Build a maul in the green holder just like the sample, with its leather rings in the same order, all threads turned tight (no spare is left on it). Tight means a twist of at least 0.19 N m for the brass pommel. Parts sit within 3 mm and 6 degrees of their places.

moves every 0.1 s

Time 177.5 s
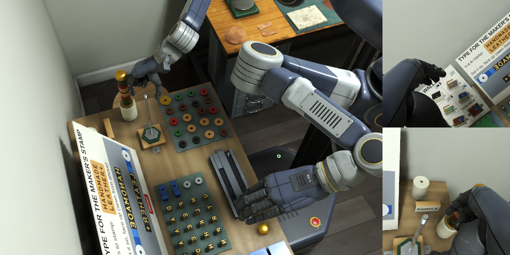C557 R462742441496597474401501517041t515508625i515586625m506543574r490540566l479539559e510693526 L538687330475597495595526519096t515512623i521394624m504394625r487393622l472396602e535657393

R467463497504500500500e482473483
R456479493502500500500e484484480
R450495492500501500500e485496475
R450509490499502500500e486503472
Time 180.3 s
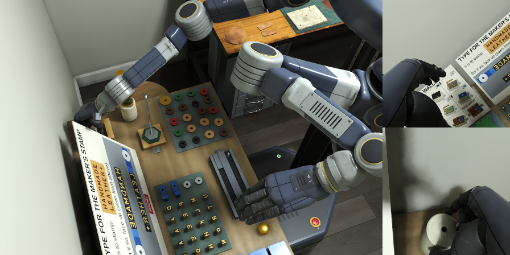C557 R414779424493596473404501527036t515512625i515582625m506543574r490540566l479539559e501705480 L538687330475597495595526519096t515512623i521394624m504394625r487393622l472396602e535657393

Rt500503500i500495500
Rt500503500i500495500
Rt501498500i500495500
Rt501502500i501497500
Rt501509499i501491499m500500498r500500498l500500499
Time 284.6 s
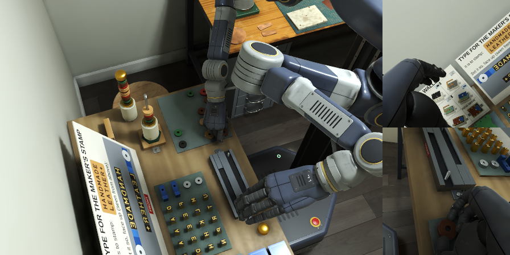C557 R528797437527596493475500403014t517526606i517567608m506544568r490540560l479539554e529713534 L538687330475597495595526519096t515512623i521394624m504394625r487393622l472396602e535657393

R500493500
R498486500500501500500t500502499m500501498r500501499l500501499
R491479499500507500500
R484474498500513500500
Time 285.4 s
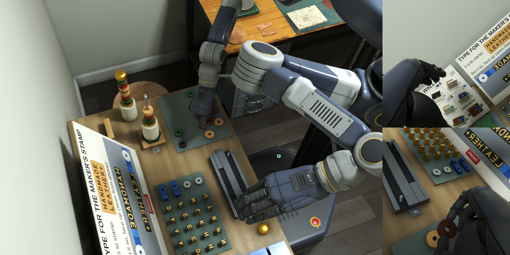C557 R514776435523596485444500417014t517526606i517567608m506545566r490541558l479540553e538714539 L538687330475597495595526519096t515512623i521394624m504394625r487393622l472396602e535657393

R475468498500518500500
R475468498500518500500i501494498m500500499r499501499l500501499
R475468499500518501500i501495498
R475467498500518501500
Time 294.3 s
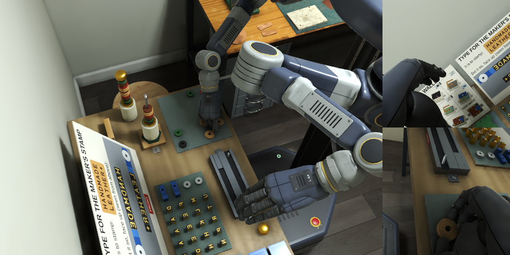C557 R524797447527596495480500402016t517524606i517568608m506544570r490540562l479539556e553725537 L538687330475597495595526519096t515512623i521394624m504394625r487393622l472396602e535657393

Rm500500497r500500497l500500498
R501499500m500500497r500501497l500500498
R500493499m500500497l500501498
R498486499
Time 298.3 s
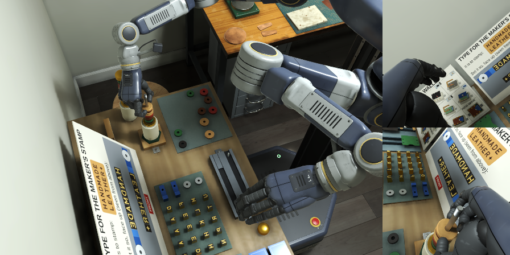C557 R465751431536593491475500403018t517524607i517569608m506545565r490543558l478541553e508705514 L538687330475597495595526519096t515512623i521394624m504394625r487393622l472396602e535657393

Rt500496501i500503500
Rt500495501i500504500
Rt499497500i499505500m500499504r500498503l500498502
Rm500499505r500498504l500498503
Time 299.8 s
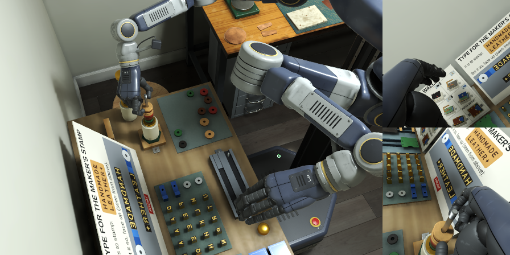C557 R464747432535593491475500403025t516519607i517575607m506543574r490540566l478540559e507703514 L538687330475597495595526519096t515512623i521394624m504394625r487393622l472396602e535657393

R510455500e496479510
R521454501500499501500e500481514
R530458501500499502500
R541471501501499502500
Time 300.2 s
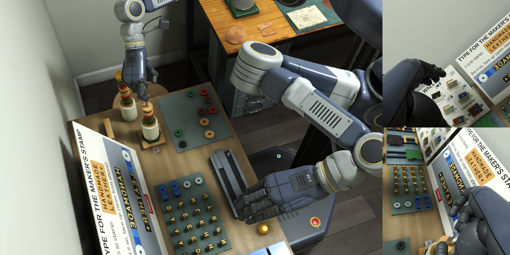C557 R472728432533594491476500403025t516519607i517575607m506543574r490540566l478540559e507695521 L538687330475597495595526519096t515512623i521394624m504394625r487393622l472396602e535657393

R549485502501499502500
R552495502e516503520
R553500501500498501500e516503519
R553506501501498502500
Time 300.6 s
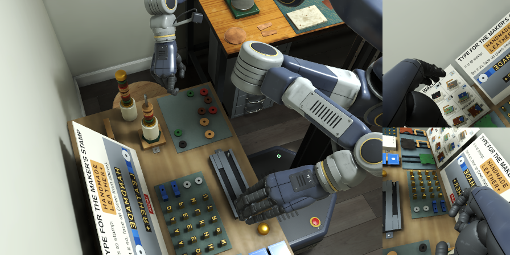C557 R494725433530595493477500403025t516519607i517575607m506543574r490540566l478540559e514696530 L538687330475597495595526519096t515512623i521394624m504394625r487393622l472396602e535657393

R549514501501499502500
R539527501500499501500
R527540501e520522506
R516548500500499500500e518522503
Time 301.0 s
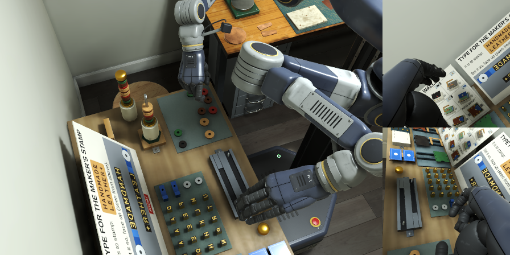C557 R510736434528596494479500402025t516519607i517575607m506543574r490540566l478540559e523704535 L538687330475597495595526519096t515512623i521394624m504394625r487393622l472396602e535657393

R508550500e517523500
R505551500500500501500e517523498
R505551500e516521497
R505551500
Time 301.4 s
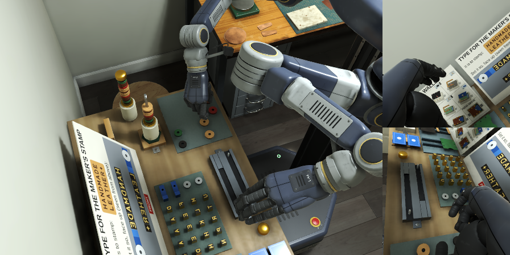C557 R513759434528596494479500402025t516519607i517575607m506543574r490540566l478540559e531714535 L538687330475597495595526519096t515512623i521394624m504394625r487393622l472396602e535657393

R505551501
R505552501501499501500
R505550500
R505543500500500501500e508513492
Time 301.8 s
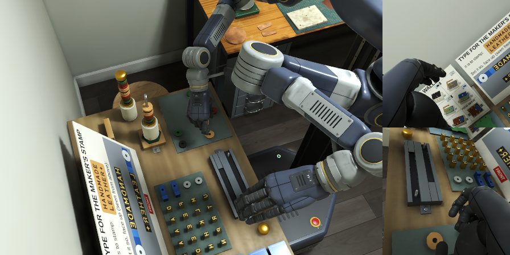C557 R515782434528596495480500402025t516519607i517575607m506543574r490540566l478540559e537722532 L538687330475597495595526519096t515512623i521394624m504394625r487393622l472396602e535657393

R504534500
R502519500
R501506500500500501500
R501500501
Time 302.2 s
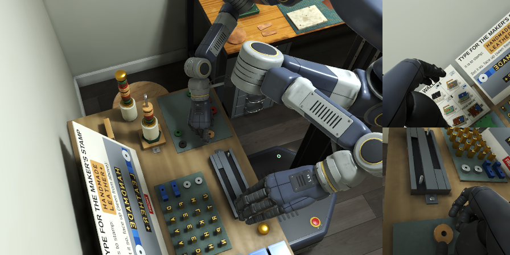C557 R515791434527596494480500402025t516519607i517575607m506543574r490540566l478540559e539725530 L538687330475597495595526519096t515512623i521394624m504394625r487393622l472396602e535657393

hold
R501500500
R500505500
R500511500
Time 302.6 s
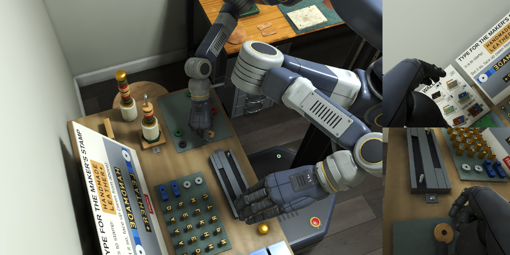C557 R515792434527596495480500402025t516519607i517575607m506543574r490540566l478540559e539725530 L538687330475597495595526519096t515512623i521394624m504394625r487393622l472396602e535657393

R501513500
R501511500
R501506500
hold
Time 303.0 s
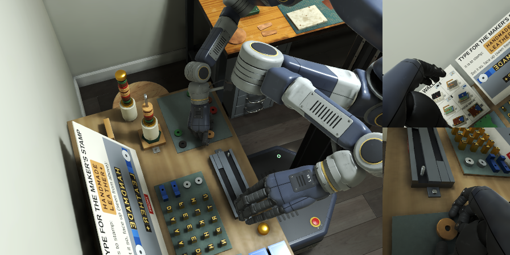C557 R515797434527596494480500402025t516519607i517575607m506543574r490540566l478540559e540727529 L538687330475597495595526519096t515512623i521394624m504394625r487393622l472396602e535657393

hold
Rt500505500i500495501
hold
Ri501495500
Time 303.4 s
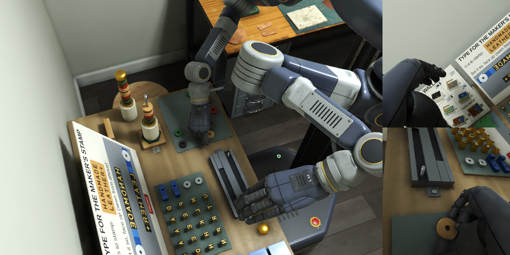C557 R515797434527596495480500402019t516522606i517571608m506543574r490540566l478540559e540727529 L538687330475597495595526519096t515512623i521394624m504394625r487393622l472396602e535657393

Ri501495500
Ri501495500
Rt500497500i500499500
Rt500501499i500497498m500500498r500500499l501500499
Rt500505498i500495497m500500497r500500497l501500497
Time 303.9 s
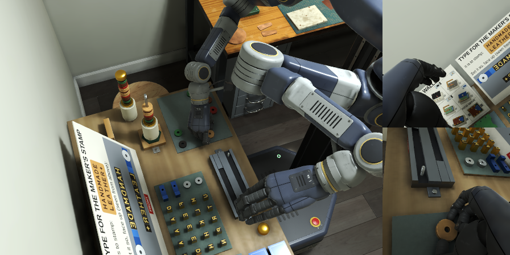C557 R515797434527596495480500402019t517521606i517568608m506543574r490540566l479540559e540727529 L538687330475597495595526519096t515512623i521394624m504394625r487393622l472396602e535657393

Rt501507498i501494497m500500497
Rt500508499i501492498m500500497r500500497
Rt500504499i501494499m500500497r500500497l500500498
Rt500502499i501496499m500500497l500500498
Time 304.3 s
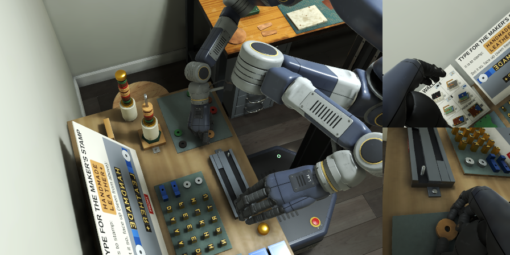C557 R515797434527596495480500402016t517524606i517568608m506544569r490540562l479540556e540727529 L538687330475597495595526519096t515512623i521394624m504394625r487393622l472396602e535657393

Rt500503499i501495498m500500497r500500497l500501498
R501497499t500502499m500500497l500501498
R501491499r500501498l500501498
R496483500500501500500m500501498
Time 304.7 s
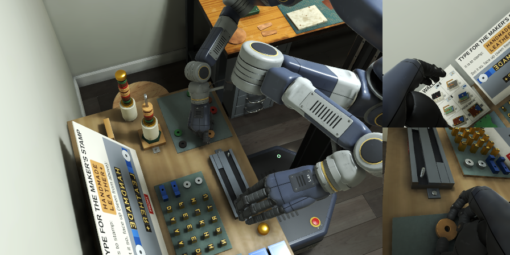C557 R515795434527596495480500402016t517524607i517568608m506544566r490540559l478541553e540727529 L538687330475597495595526519096t515512623i521394624m504394625r487393622l472396602e535657393

R489475501500502500500m500501499r500502499
R483467501500503500500
R477460501500504500500e484485505
R474457502500504500500e481482504
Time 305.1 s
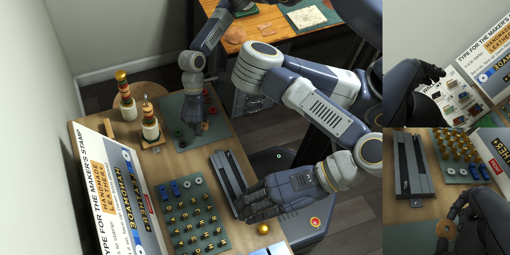C557 R508782435526596493476500403017t517524607i517568608m506545565r490542558l478541553e535722531 L538687330475597495595526519096t515512623i521394624m504394625r487393622l472396602e535657393

R474457502500504500500e481482503
R474457501500505500500e481482501
R474457501500505500500e481481500
R474456501500504500500e481480499
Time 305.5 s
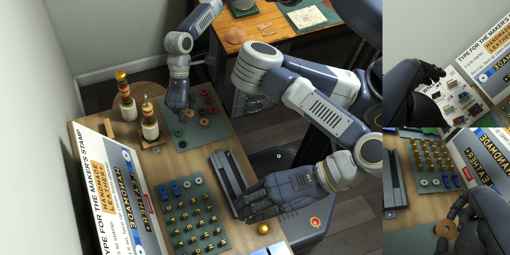C557 R496763435526596492469500405017t517524607i517568608m506545565r490542558l478541553e527714532 L538687330475597495595526519096t515512623i521394624m504394625r487393622l472396602e535657393

R474456501500504500500e480479498
R474457501500505500500e481478498
R474457501500505500500e482478497
R473458501500504500500e482478495
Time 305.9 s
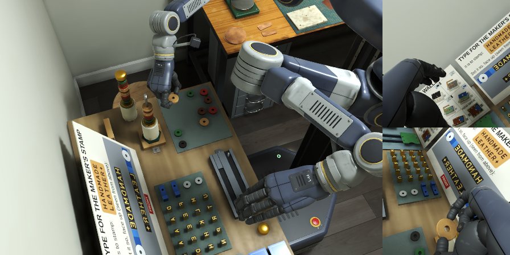C557 R484744435525596490462500407017t517524607i517568608m506545565r490542558l478541553e519704531 L538687330475597495595526519096t515512623i521394624m504394625r487393622l472396602e535657393

R472462500500504500500e481478492
R471471495500503500500e481482487
R469484490e480487481
R474497490
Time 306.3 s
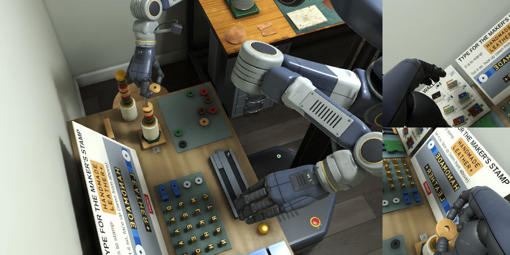C557 R470731433525596489459500409017t517524607i517568608m506545565r490542558l478541553e511696526 L538687330475597495595526519096t515512623i521394624m504394625r487393622l472396602e535657393

R484505493t499502499
R493506496t499503498i501494498r500501499
R499503499t499502499i501495499m500500499l500501499
R501501501
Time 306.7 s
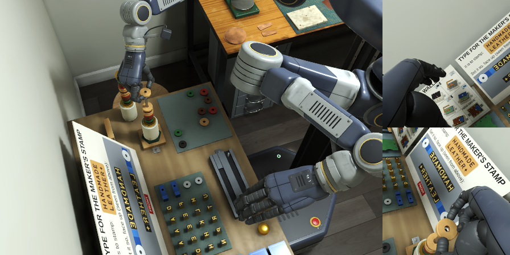C557 R465733431525596489459500409017t517524607i517568608m506545565r490543557l478541552e508696522 L538687330475597495595526519096t515512623i521394624m504394625r487393622l472396602e535657393

Rt499501499
Rm500500501l501499501
R501500499i500495498r500500501
R501501499
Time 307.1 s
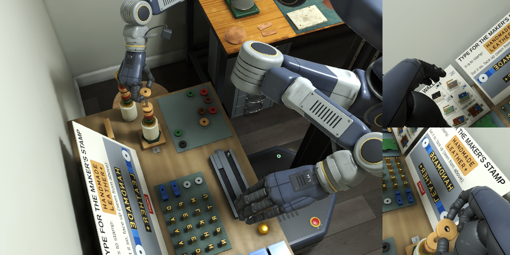C557 R465734431525596489459500409017t516524607i517568608m506545565r490543557l479541552e508696522 L538687330475597495595526519096t515512623i521394624m504394625r487393622l472396602e535657393

R501504499
R501508500
R501515500499501498500
R501523500497501494500
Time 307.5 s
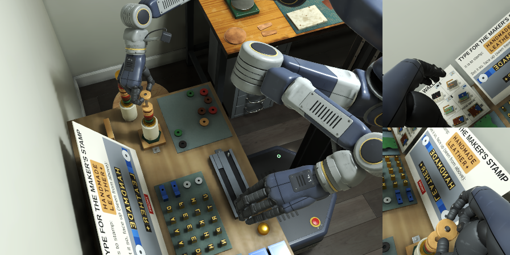C557 R465738431526596488458500409017t516524607i517568608m506545565r490543558l479541553e509699521 L538687330475597495595526519096t515512623i521394624m504394625r487393622l472396602e535657393

R501527500496500494500e503516493
R501527500498500496500t500502499e503513494
R501520501499500498500t500501499i500498499e501509495
Rt500500499i500499500
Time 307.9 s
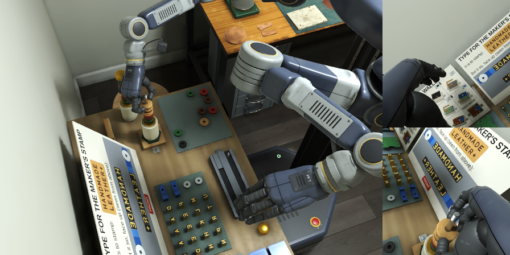C557 R465749431533593485458500409017t517524606i517568608m506545565r490543558l479541553e511705519 L538687330475597495595526519096t515512623i521394624m504394625r487393622l472396602e535657393

R501501500t500498500i500501500
Rt500497500i500502500
Rt499496501i499504500
Rt499495500i499507499m500499502r500499502l500500502
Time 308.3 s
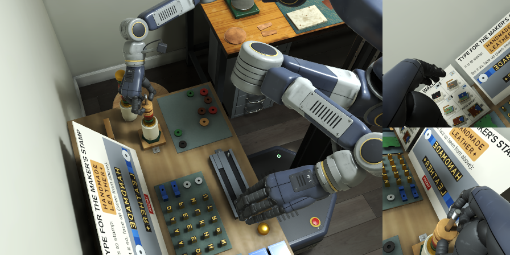C557 R465749431533593485458500409021t516521606i517570608m506545565r490543558l479541553e511705519 L538687330475597495595526519096t515512623i521394624m504394625r487393622l472396602e535657393

Rt499498500i499505499m500499505r500500503l500498503
Rt500499500m500500506r500498505
R502499500m500500506r500499504l500498503
Rm500500504r500498503
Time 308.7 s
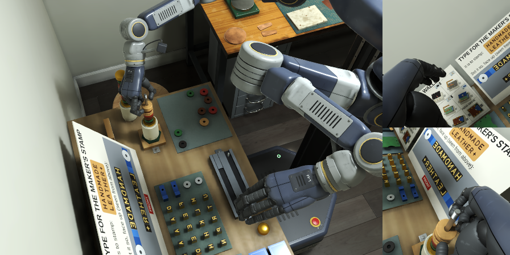C557 R465749431533593485458500409026t516518607i516575607m506544571r490541563l479539556e511705520 L538687330475597495595526519096t515512623i521394624m504394625r487393622l472396602e535657393

Rr500500502
Rm500500501r500500502l501500502
Rm500500501
R500494501t500502500i500498500l500501502
R497485503500499500500t501504499i501496499m500500498r499500499l500501499
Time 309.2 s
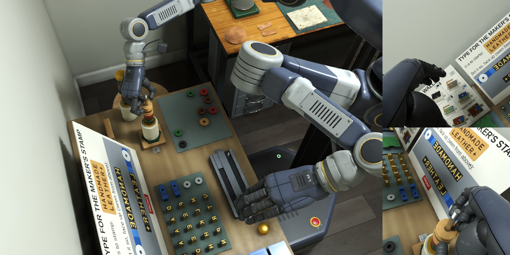C557 R465748431533593485458500409025t516519607i516575607m506544574r491541566l479538559e511705520 L538687330475597495595526519096t515512623i521394624m504394625r487393622l472396602e535657393

R499472505t500501500i500499500m499500500r499500500l500501500
R507460506501498501500m500500501
R515454507501497502500r500500501l500500501e499478513
R523455510500497501500t500499500e502478516
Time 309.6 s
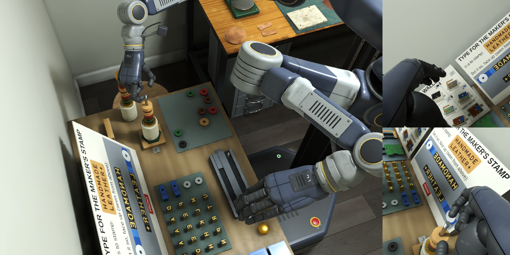C557 R467733434532594486461500408024t516520607i516574607m506544574r490541566l479539559e510698523 L538687330475597495595526519096t515512623i521394624m504394625r487393622l472396602e535657393

R532464514500496501500
R541478518501496501500
R546490521501496501500e524503526
R547497522500495501500e528507525
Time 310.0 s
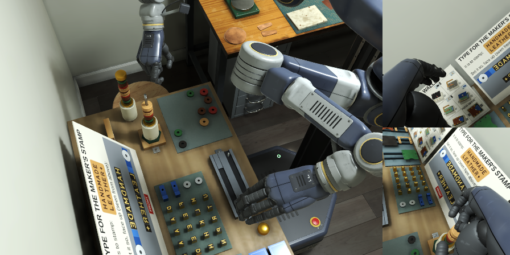C557 R483722442530595489466500406024t516520607i516574607m506544575r490541566l478539559e517695534 L538687330475597495595526519096t515512623i521394624m504394625r487393622l472396602e535657393

R548500522500495501500e531507524
R549500522501496501500e533507522
R547506521501496501500e536511520
R544515520501495501500e539515517
